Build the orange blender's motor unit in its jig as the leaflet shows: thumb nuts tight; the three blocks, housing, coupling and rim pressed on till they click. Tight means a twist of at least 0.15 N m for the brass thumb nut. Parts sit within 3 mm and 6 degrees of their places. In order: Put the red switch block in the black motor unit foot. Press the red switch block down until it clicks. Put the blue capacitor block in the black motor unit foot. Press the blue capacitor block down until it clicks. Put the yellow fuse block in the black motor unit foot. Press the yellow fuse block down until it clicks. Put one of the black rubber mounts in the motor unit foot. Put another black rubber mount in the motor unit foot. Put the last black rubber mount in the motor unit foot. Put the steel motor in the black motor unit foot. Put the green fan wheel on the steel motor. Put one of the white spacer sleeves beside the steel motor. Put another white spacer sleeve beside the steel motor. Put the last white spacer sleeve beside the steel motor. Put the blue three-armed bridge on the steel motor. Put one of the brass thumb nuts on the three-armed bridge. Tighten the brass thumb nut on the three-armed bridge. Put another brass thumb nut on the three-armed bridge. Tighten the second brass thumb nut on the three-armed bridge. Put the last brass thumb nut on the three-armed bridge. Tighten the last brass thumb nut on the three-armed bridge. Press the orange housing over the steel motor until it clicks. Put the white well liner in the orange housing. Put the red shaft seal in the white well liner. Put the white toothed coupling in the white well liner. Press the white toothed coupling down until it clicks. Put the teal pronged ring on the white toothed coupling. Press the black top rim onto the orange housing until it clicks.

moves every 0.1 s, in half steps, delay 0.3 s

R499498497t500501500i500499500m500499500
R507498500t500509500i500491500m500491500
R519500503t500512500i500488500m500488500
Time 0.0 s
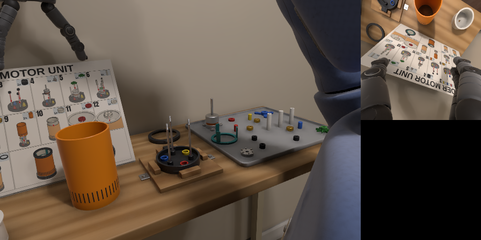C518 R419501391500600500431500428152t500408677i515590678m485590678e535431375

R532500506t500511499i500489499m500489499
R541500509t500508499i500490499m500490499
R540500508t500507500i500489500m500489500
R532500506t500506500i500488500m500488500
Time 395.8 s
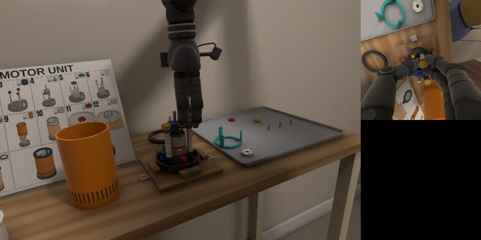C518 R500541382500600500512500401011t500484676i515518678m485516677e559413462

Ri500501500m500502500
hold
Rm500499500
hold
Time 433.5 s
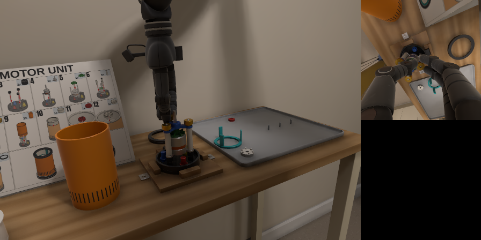C518 R488538389500600500499500600008t500481676i515506677m485517678e555409460

R505498504503592500500m500471487
R505500504500596500500m500470486
R508500503500596500500t500527486e518522506
R508502503503594500500e509516504
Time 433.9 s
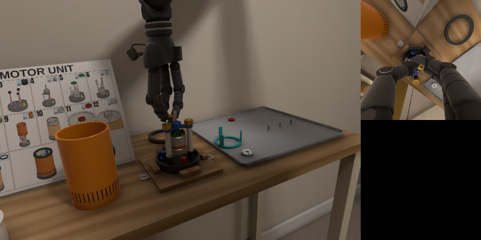C518 R488538389500600500538500592000t500485675i515495671m485518678e557412461

R506508499503592500500t500521489i500490496m500479491e500504500
R504508498501588498500t500522488i500489495m500479491e497484500
R503510500501572498500t500521489i500491496m500481491
R503508500501542498500t500511495i500501500m500489495
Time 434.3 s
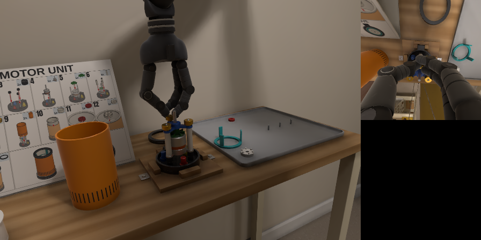C518 R489537390499600500593501536000t500490673i515497672m485512676e560415462

R501508498500518500500t500496501i500516504m500502500
Rt500489503i500522505m500508501
R500508500501498498500t500487504m500509502
R498508499501486498500t500485505i500512503m500509502
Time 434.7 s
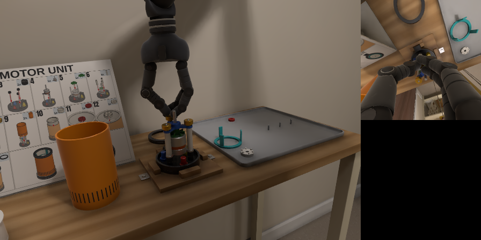C518 R490537390500600500600500493000t500490673i515498673m485512677e560413462

R498506496501466498500t500486505m500504501
R496500495500436500500t500495502m500501500e491484496
R496496495500412500500t500502500m500499500
R495496494500406500500t500504499
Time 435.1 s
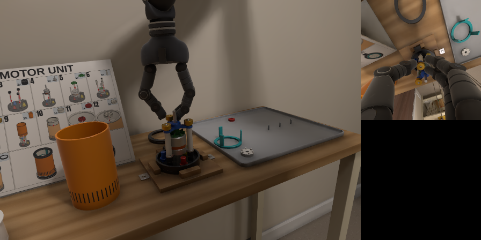C518 R490539391500600500600500500020t500477677i515519678m485521678e560413462

R496498492500406500500t500504499e491484496
R495496494500406500500m500499500e491480496
R495496494499406502500e494482495
R497498493498410499500e494480498
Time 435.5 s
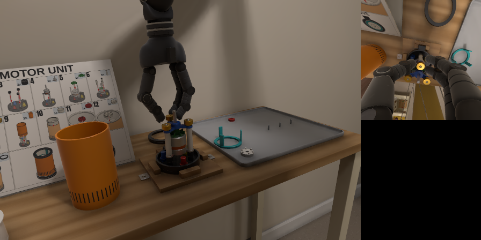C518 R489539390500600500580500561021t500477677i515520678m485521678e557410461

R499498492500416500500
R499498492500438500500
R502500494500468500500
R500494497500488500500
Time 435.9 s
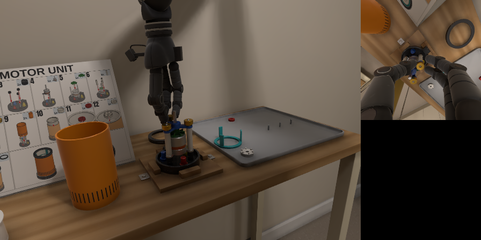C518 R488538389500600500529500596020t500478677i515520678m485520678e554405459

hold
R500498497
hold
hold
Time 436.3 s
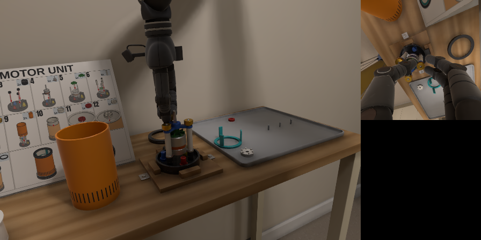C518 R488538389500600500498500600019t500478677i515520678m485520678e552403459

hold
R500500497t500502500i500499500m500499500
R500502497
Rt500510496i500492497m500492497
Rt500521491i500484494m500484494
Rt500528486i500479491m500478491
R501496498500508500500t500527486i500483493m500477491
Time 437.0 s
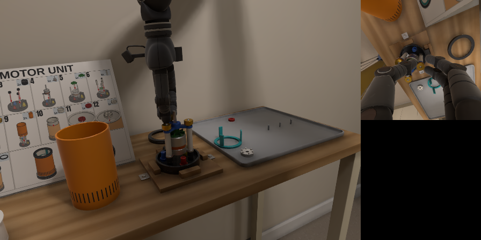C518 R488539389500600500498500600018t500479677i515519678m485520678e552403459

R502496501500520500500t500527485i500489495m500474488
R500498503500544500500t500524488i500495499m500472488
R502498504502572501500t500521491i500499501m500476491
R504498505502590501500t500517493i500502502m500479492
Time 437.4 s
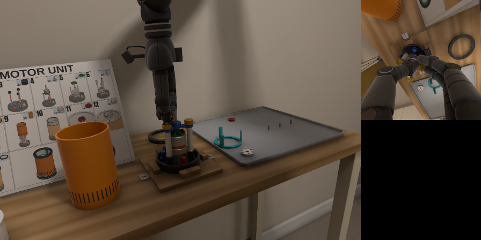C518 R488539388500600500501500600001t500486675i515500670m485519678e552404459

R505498504500594500500t500515494i500504502m500481493
R506498502500596500500t500511495i500506502m500484494e517518507
R507498500500596500500t500508497i500507503m500487496
R508500499500594500500t500505498i500508503m500489496
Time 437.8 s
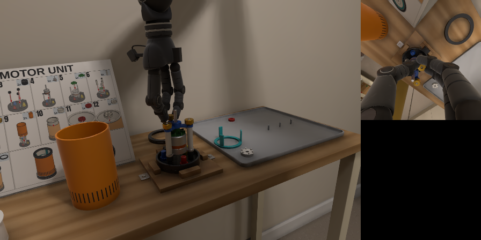C518 R488539389500600500540500592000t500486675i515499671m485519678e555408460

R510500497503590500500t500505498e513518507
R508498496503582500500t500505498i500503501m500491497e509514504
R506498495500554500500t500503499i500499499m500497499e506512505
R504498495500524500500t500501500i500497499m500502501e508504503
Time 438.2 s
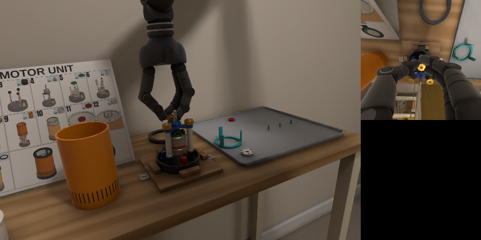C518 R489539391500600500594501534006t500484676i515506674m485519678e559412462

R501500496501498498500t500500499i500499499m500503500
R501498496501478498500t500499499i500502500m500505500
R498498496500448500500t500499499
R496498495498420499500m500501500
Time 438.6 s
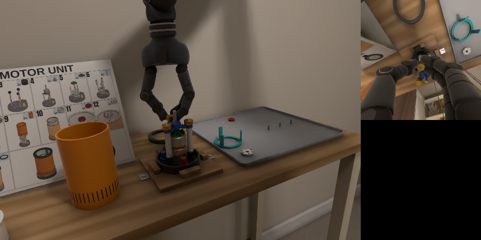C518 R490539391499600500600501492009t500482677i515508674m485518678e559413462

R495498494498408499500m500499500
R495496494500406500500m500498500e490480497
R495496494500406500500
R495498494500406500500
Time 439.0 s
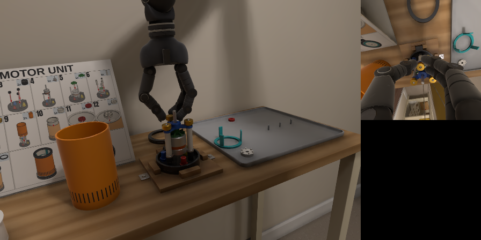C518 R489539391500600500596500530014t500480676i515509674m485523678e558412461

R497498493499408502500e495482496
R500496493500412500500
R500496493498426499500t500499501i500505504m500495500
R499496494498456499500
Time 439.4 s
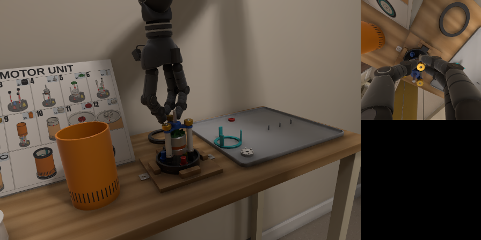C518 R488539390500600501551499586013t500480676i515510674m485521678e555408460

R500498497m500495500
R500498497500508500500t500508497i500497499m500495498
R500498500500532500500t500517493i500489495m500489495
R502498501502562501500t500512495i500492496m500492496e511510505
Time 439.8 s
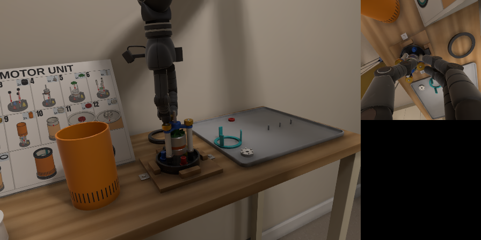C518 R488539389500600500501500600014t500479677i515513677m485518678e553404459

R503498502502584501500t500511495m500491496
R503498502500594500500t500512495i500498499m500489495
R506496502500596500500t500515494i500496499m500486495
R508496503503594500500t500517492i500494497m500483493e516518509
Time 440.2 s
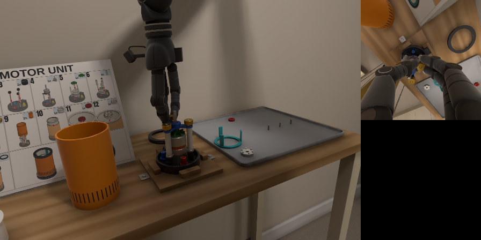C518 R488539389500600500525500597007t500483675i515506674m485517678e554405459

R507498500501594498500t500520491i500493497m500482493
R507496497500592500500t500518491i500496498
R507496497502586501500t500518492i500497500m500481493e515516506
R508498496503564500500t500509496i500500501m500490496
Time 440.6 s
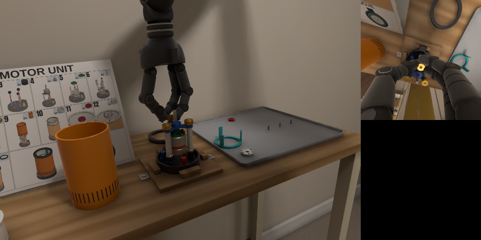C518 R488539390500600500583500556004t500483675i515503673m485517677e557410461

R505498496501534498500t500499500i500501500m500499500
R501498496500506500500t500498500i500503500m500501500
R501498496500486500500t500498500i500504500m500502500
R499498494500460500500
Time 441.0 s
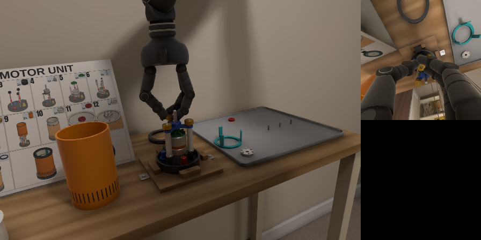C518 R490539391500600500600500497002t500484675i515499672m485518678e559414462

R496498495500428500500
R495498496500410500500t500501499m500499500e490482497
R495496494500406500500
R495496494500406500500t500502499
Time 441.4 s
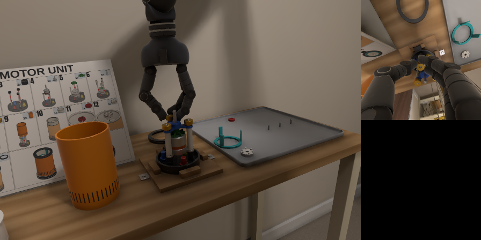C518 R490539391500600500600500501008t500480676i515502672m485519678e559413462

R496496492498406499500e492482497
R496498492498406499500e491480496
R497498493500410500500e491478496
R497496493500418500500t500498501i500512506
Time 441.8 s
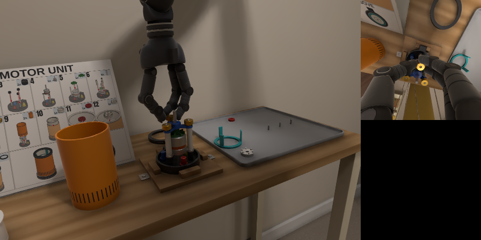C518 R488539390500600501571500570009t500480675i515503672m485519678e556409461

R499496494500444500500t500507498i500504504m500493498
R501500496500474500500t500519492i500493498m500483493
R501496498500500500500t500527487i500482491m500477490
R500496500500522500500t500520491i500489495m500482493
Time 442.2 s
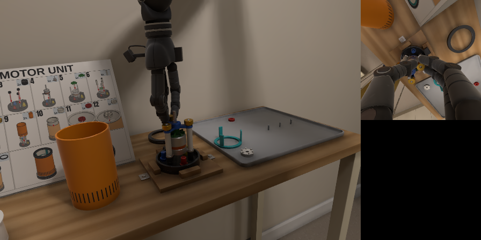C518 R487539389500600500510500599009t500480675i515505673m485519678e553404459

R500496503500550500500t500520491i500494498m500479492
R502496504500578500500t500520490i500496499m500478491
R504498505502594501500t500519491i500497499m500478491
R505498504502596501500t500516493i500499500m500481493
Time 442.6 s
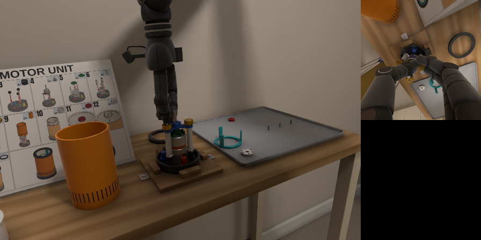C518 R488539389500600500506500600000t500484674i515497670m485518678e553405459

R506498502500596500500t500514494i500501501m500483494e515514506
R507498500500596500500t500512495i500502501
R508498499501594498500t500511496i500503502m500484495
R510498497501590498500t500510497i500503502m500486495
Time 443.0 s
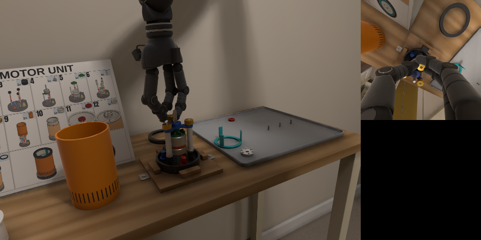C518 R488539390500600500565500576000t500484674i515497671m485518678e556410461

R507498497502578501500t500507497i500502501m500491497e510514503
R505500496502548501500t500503499i500499499m500498499
R504498495500518500500t500500499i500499499m500501500
R501498496501494498500t500499499i500501499m500503500
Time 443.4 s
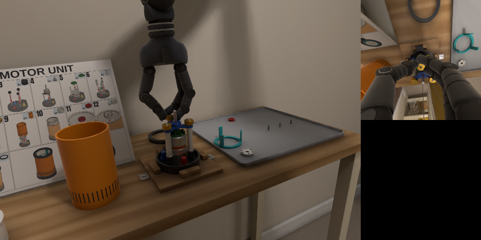C518 R489539391500600500597500523002t500483675i515499673m485517678e559413462

R501500496501474498500t500498499i500503500m500503500
R496498495500442500500
R494496495498416499500m500501500
R494496495500408500500e491480499
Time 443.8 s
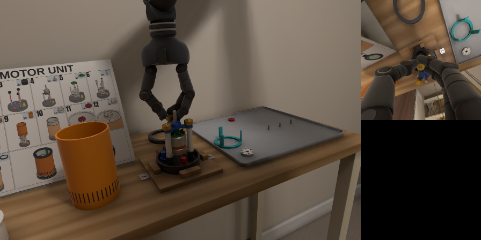C518 R490539391500600500600500496006t500481676i515499672m485519678e559413462

R495498494500406500500t500501500m500499500
R496498495500406500500
R496498492498406499500
R497496493498408499500e491478496
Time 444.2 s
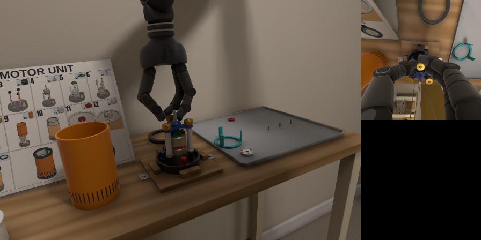C518 R489539390500600500587500550010t500479675i515502673m485521678e557410461

R497496493499414502500
R497496493499432502500
R502500494500462500500
R501498496500486500500
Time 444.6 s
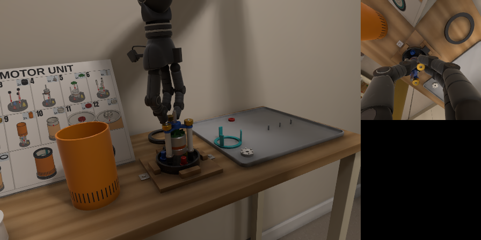C518 R488539389501600500532500595009t500479675i515502673m485520678e554406460

hold
hold
R501498498
Rt500497501i500513505m500495500
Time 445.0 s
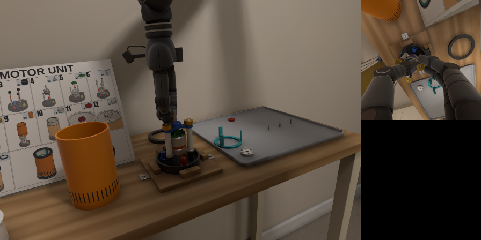C518 R488539389500600500499500600009t500480675i515502673m485520678e553404459

Rt500505499i500505503m500494498
Rt500516494i500495499m500486495
Rt500527487i500481492m500479490
Rt500521490i500486494m500483492
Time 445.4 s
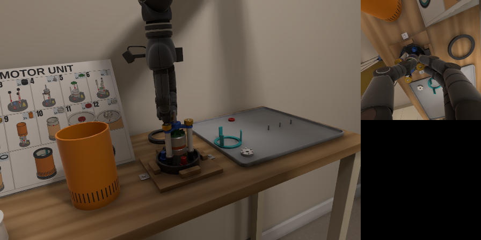C518 R488539389500600500499500600012t500478676i515508675m485518678e553404459

R501496498500510500500t500521490i500491496m500480491
R502496501500528500500t500520491m500478491
R502496504501556498500t500519492i500496499m500479492
R502496504503582500500t500516494i500498500m500481493
